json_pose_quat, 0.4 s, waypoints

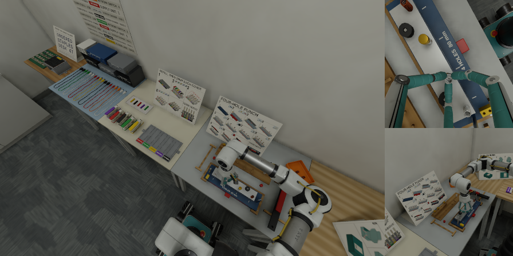R 400 -12 73, -1 -20 -98, -49 85 -17, 10, tips 0 -11 200, 10 6 199, -11 5 200. Base. Camera 93 33 1043, 45 29 -85, 54 -84 0
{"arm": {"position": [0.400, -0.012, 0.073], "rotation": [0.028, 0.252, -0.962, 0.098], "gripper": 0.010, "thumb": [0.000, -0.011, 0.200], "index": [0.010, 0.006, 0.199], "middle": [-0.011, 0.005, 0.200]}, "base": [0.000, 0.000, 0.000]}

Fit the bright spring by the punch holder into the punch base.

{"arm": {"position": [0.400, -0.018, 0.069], "rotation": [0.010, 0.253, -0.967, 0.034], "gripper": 0.000, "thumb": [0.000, -0.008, 0.198], "index": [0.006, 0.003, 0.198], "middle": [-0.005, 0.003, 0.198]}}
